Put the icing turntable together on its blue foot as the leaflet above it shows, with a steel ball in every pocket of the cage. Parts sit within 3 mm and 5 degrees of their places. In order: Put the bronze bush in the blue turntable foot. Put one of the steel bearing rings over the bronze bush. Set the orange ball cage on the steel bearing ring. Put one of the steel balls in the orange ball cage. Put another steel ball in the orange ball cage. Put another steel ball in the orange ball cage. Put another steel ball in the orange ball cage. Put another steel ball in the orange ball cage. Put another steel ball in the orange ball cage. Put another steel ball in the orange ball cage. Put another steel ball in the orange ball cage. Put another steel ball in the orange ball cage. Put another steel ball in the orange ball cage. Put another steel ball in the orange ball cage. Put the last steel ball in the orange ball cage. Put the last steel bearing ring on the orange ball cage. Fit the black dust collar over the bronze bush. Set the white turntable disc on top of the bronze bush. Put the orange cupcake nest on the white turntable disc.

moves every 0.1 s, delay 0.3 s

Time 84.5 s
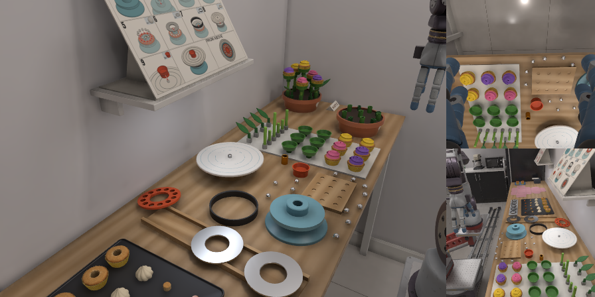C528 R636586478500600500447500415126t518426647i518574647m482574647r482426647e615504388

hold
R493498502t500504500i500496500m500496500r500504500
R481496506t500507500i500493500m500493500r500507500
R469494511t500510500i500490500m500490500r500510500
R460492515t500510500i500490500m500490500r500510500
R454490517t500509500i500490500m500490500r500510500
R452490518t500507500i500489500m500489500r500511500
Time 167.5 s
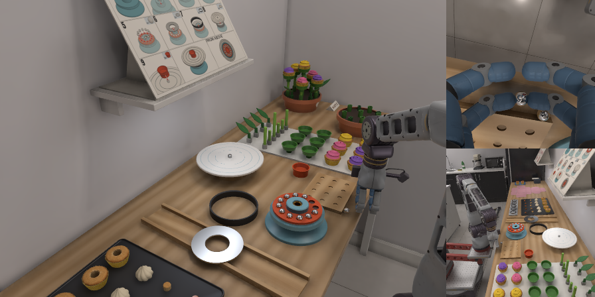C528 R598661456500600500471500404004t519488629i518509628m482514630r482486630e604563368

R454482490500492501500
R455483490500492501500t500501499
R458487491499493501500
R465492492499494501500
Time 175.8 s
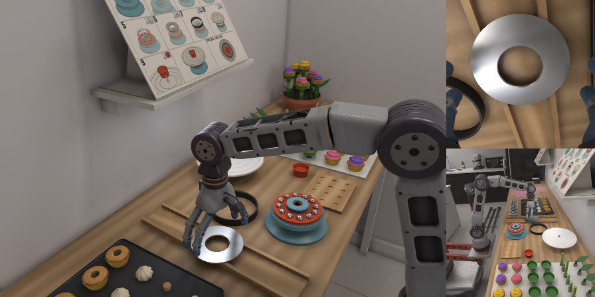C528 R492650418500600500426500432126t518413636i518587638m482587638r482413638e577568380

R500501500t500501501i500499500m500497502r500501500
R500508500t500505504i500495503m500493504r500505503
R500516501t500508507i500492504m500489506r500508504
R500519501t500511509i500490506m500488507r500510506
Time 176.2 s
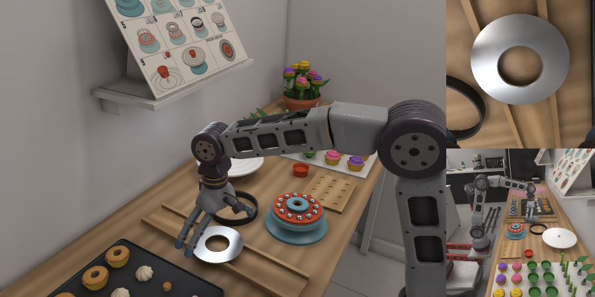C528 R492650418500600500426500432126t518400628i518600630m482601629r482399630e577568380

R500517500t500511509i500489507m500488508r500511507
R500510500t500511508i500489508m500489508r500511508
Rt500500499i500497502m500499501r500503502
Rt500503501i500494503m500495502r500506503
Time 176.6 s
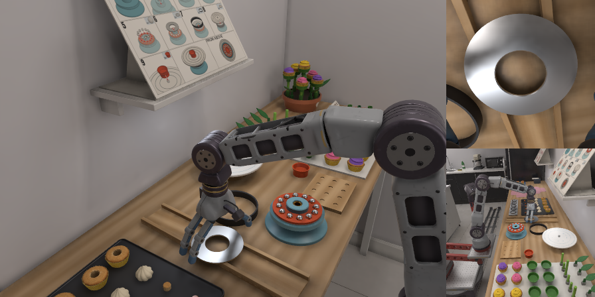C528 R492657419500600500426500432126t518409636i518591635m482589636r482409635e575568381

Rt500499500i500499501m500499501r500501501
R500501500t500502502i500497502m500497502r500503502
Rt500502502i500498502r500502502
Rt500505503i500497502m500498501r500504502
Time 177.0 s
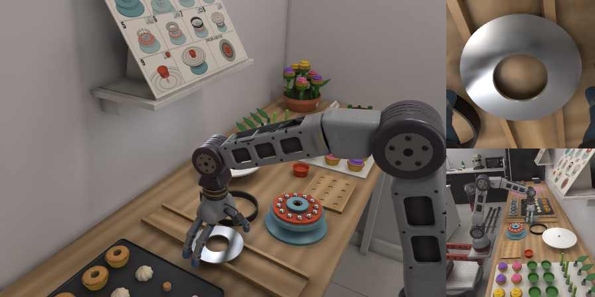C528 R492658419500600500426500432126t518415639i518583640m482582641r482416640e575568381

Rt500504502i500495502m500495502r500505502
Rt500499500i500500501m500501500r500499500
R500501500t500502502i500498502m500498502r500502502
Rt500505503i500495503m500496503r500505503
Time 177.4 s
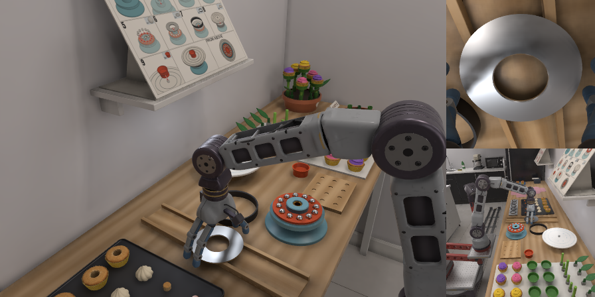C528 R492658419500600500426500432126t518419642i518581643m482581642r482419642e575568381

Rt500510504i500490503m500491504r500510504
Rt500511503i500489503m500489503r500511503
Rt500509501i500490501m500488501r500510501
Ri500495500m500495500r500506500
R500499500t500498500i500494502m500495502r500506502
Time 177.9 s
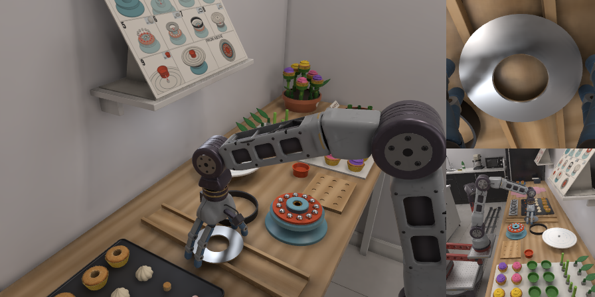C528 R492659419500600500426500432126t518424645i518575646m482576645r482425645e575568381

R500497500t500504503i500481505m500482505r500520505
R500492500t500514504i500467505m500468505r500533505
R502481501t500518504i500465504m500466504r500537504
R510471504500499500500t500518504i500468503m500469503r500538504
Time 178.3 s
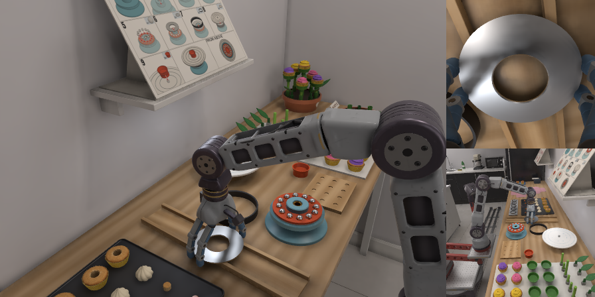C528 R492659419500600500426500432124t519430646i518569646m482569646r482431646e575568381

R523466509t499518504r500538504
R535468513500499500500
R543476516
R547484518500499500500
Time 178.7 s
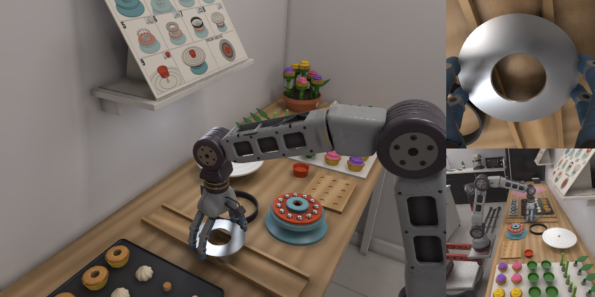C528 R494652419500600500427500432120t519430647i518566648m482566648r482431647e577567380

R548489518500498500500
R549492518
R549494518500499499500
R542495516
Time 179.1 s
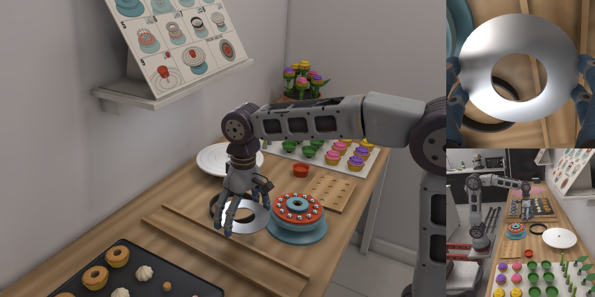C528 R511642427499600500428499431120t519430647i518566648m482566648r482431647e590565376

R523496509
hold
hold
hold
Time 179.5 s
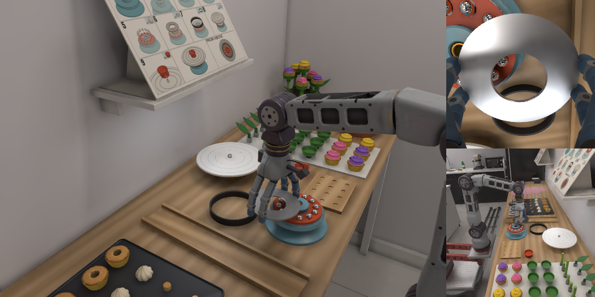C528 R531639435499600500429499429120t519430647i518566648m482566648r482431647e600563371

hold
R519500507500499500500
R537502514
R536506513500499500500
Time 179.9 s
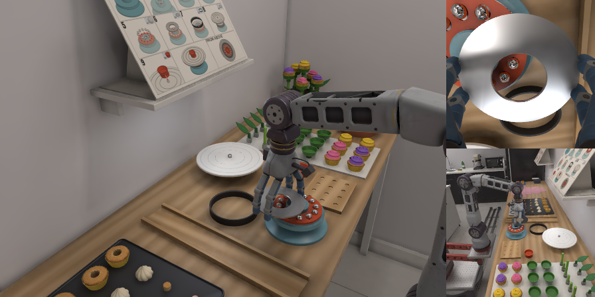C528 R532639435500600500429500429120t519430647i518566648m482566648r482431647e601563371

R522512508
R510508504
R503502501t498518504i501468503m501470503r501539504
hold
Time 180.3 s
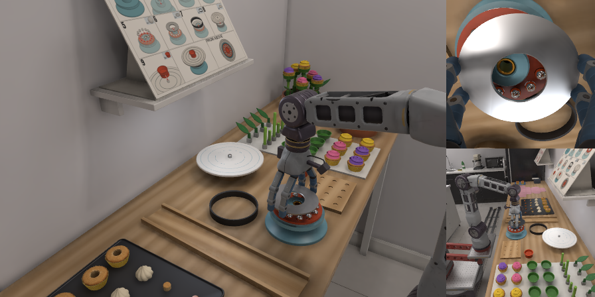C528 R543640440500600500430499429120t519430647i518566648m482566648r482431647e604563368

hold
R500501501
R500502502
R500504501
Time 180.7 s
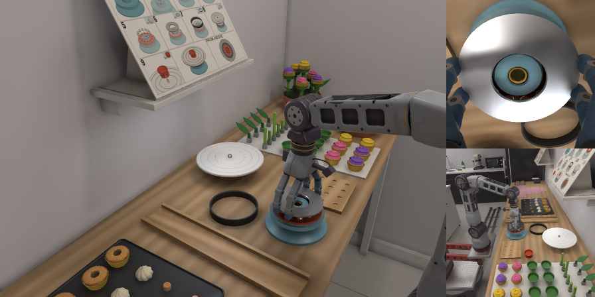C528 R546643441500600500430500428121t519430647i518566648m482566648r482431647e604563368

R500505500i501469503m501470503r501539504
hold
Ri501469504m501470504r501539504
R500499500i501469504m501470504r501539504
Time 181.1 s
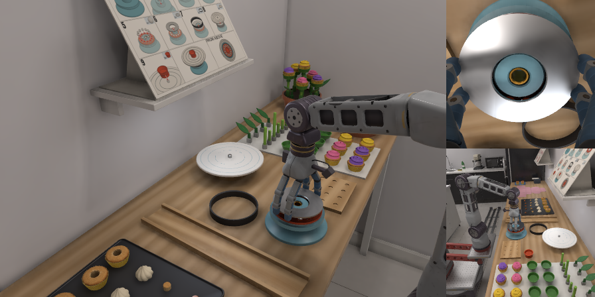C528 R546644441500600500430500428121t519430647i518566648m482566648r482431647e603563368

Ri501469504m501470504r501539504
Ri501468504m501469504r501539504
Rt499515504i501469504m501470504r501537504
R500500500t499507502i501485503m501486503r501517504
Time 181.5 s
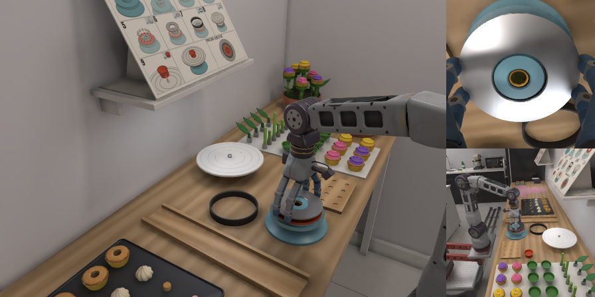C528 R546645441500600500430500428121t519430647i518567648m482567648r482432647e603563369

R500501500t500499500i500500501m500500501r500499500
Ri500501500m500501500
hold
R499493501t500500501i500500501m500500501r500500501
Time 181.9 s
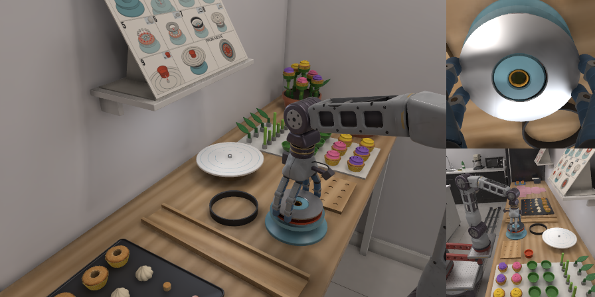C528 R546645441500600500430500428122t519430647i518567648m482567648r482431647e603563369

R498483501t500499500i500501500m500501500r500499500
R487481506t500495499i500505499m500505499r500495499
R470487513500501500500t500492496i500509496m500509496r500492497
R459498518500502500500t500490494i500512494m500512494r500489495
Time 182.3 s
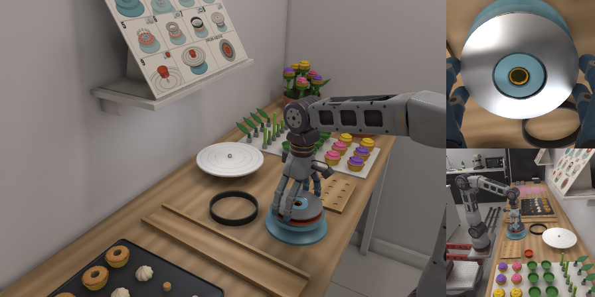C528 R545643442500600500430500428126t519428647i518570648m482569648r482429647e603563369

R456507520500502500500t500491494i500511494m500511494r500490494
R455514520m500508495
R455518520500501500500
R457519519500502501500
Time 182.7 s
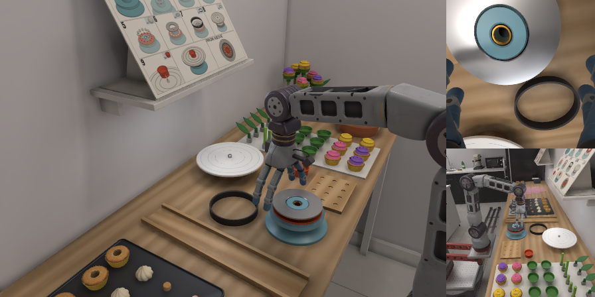C528 R532639447500600500429500430126t519419643i518579644m482579644r482421644e597564376

R458520518500502501500i500501499
R465520515
R475519511501501500500
R486513507
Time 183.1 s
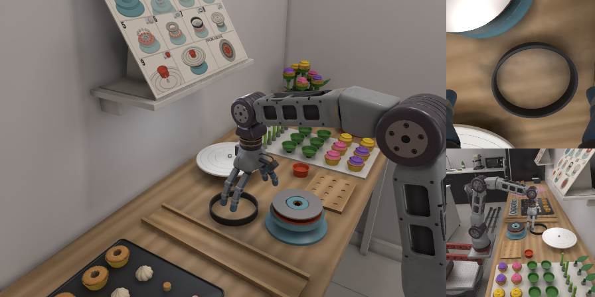C528 R513646455500600499427500431126t519415640i518584641m482585640r482415640e582568389

hold
R499501500500500501500
hold
Rt500502501
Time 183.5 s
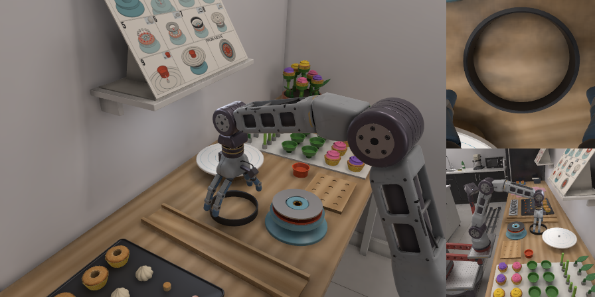C528 R503654458501600500426501432126t519415640i518585640m482585640r482415640e572572396

R501505500t500505503i500496502m500496502r500503502
R500515500t500508505i500493505m500493505r500507505
R500517499t500510505i500490506m500490506r500510506
R500511499t500510504i500489505m500489505r500511505
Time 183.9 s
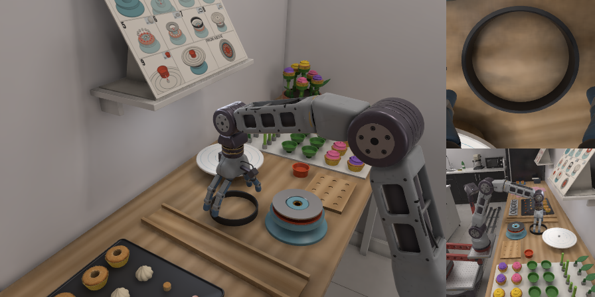C528 R503654458500600500426500432126t519416641i518585640m482585640r482415640e572572396

R500504500t500501500i500496502m500496502r500505502
Rt500503501i500492503m500492503r500507503
Rt500507502i500486504m500487504r500513504
Ri500487504r500513504
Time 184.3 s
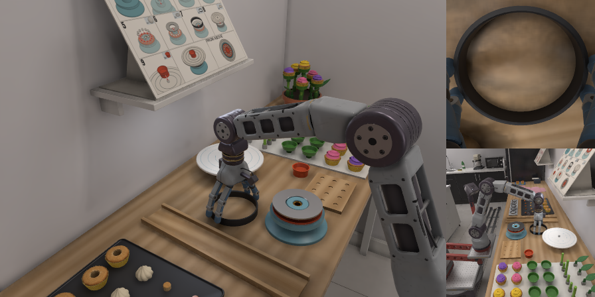C528 R503659458500600500426500432126t519425645i518577645m482577645r482424645e572572397

R500501500
R500499500t500508503m500489504
R501490499
R502476499
R508463497500499500500
R516455493500498500500
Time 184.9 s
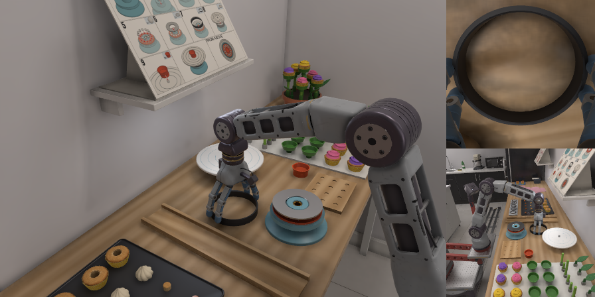C528 R503658458500600500426500432126t519424645i518575645m482576645r482425645e572572397

R528458488
R539468484500499500500
R547481481
R550492478500498499500
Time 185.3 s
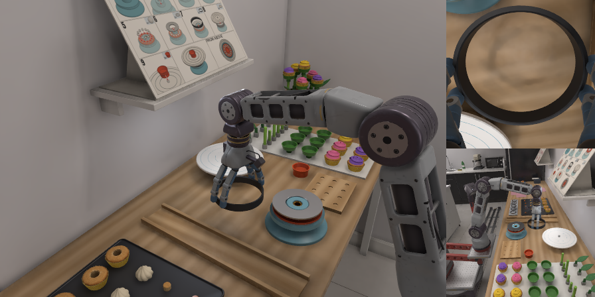C528 R508642456500600500428500431126t519425645i518576645m482576645r482425645e576570393

R551500478
R550503478499498500500
R542506482
R531509487
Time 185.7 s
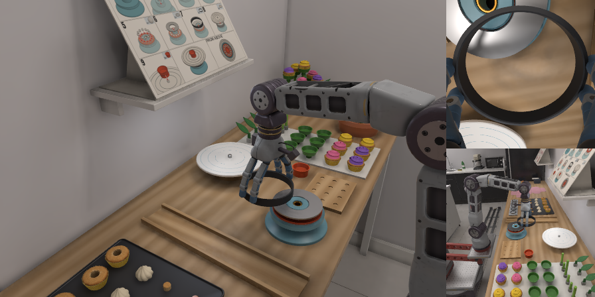C528 R529636448500600501429500429126t519425645i518576645m482576645r482425645e591565381

R518509492500500499500
R507504497
hold
hold
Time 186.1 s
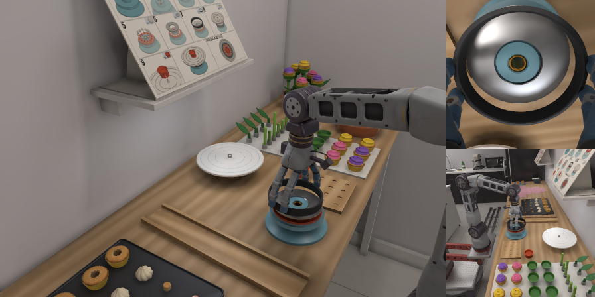C528 R545639442499600500430499429126t519425645i518576645m482576645r482425645e603563369

hold
R500501500
R499504500
R499508500
R500513500
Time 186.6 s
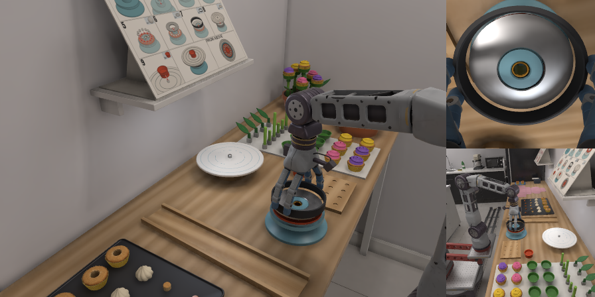C528 R546639442500600500430500429126t519425645i518576645m482576645r482425645e604563368

R501514500
R500513500
R500508500
hold
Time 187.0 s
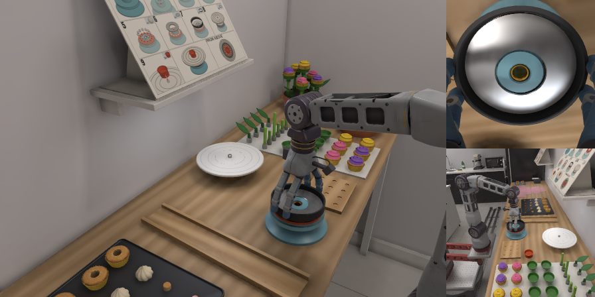C528 R546643442500600500430500429126t519425645i518576645m482576645r482425645e604563368

hold
hold
R500499500t500504502i500495502m500495502r500506502
R500498500t500499500i500500501m500500501r500500501
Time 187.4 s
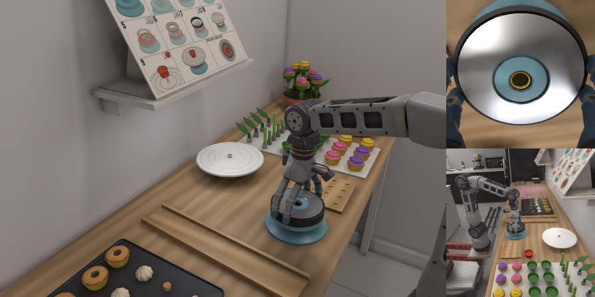C528 R546646442500600500430500429126t519425645i518576645m482576645r482425645e603563369

R500493500i500501500m500501500r500499500
R500488500
R500485500t500499500i500501500m500501500r500499500
R500486500
R500491500t500495497i500504497m500504497r500496497
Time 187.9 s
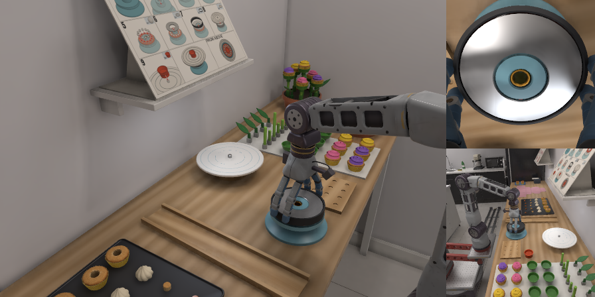C528 R546644442500600500430500429126t519423645i518578645m482578645r482423645e603563369

R500497500t500495497i500505497m500505497r500495497
Ri500504497m500503497r500496497
Rt500499499i500501499m500501499
hold
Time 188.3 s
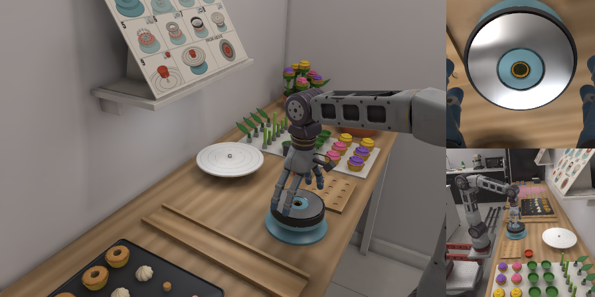C528 R546639442500600500430500429126t519420643i518579644m482580644r482421644e604563368

Rt500502501i500498501m500499501r500501501
Rt500504502i500497502m500497502r500504502
Rt500506504i500494504m500494504r500506504
Rt500507504i500494504m500493504r500507504
Ri500495503
hold
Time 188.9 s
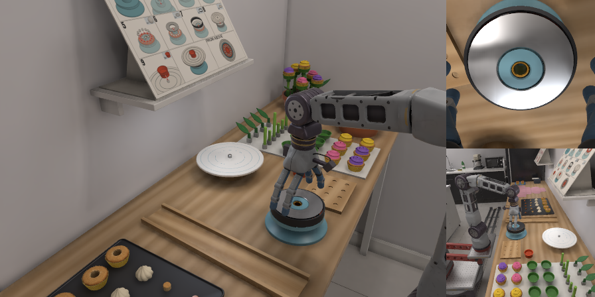C528 R546639442500600500430500429126t519419643i518581643m482581643r482419643e604563368

hold
hold
R495498508501500501500t500501500i500498500m500498500r500502500
R489496518502500502500t500505500i500494500m500494500r500505500
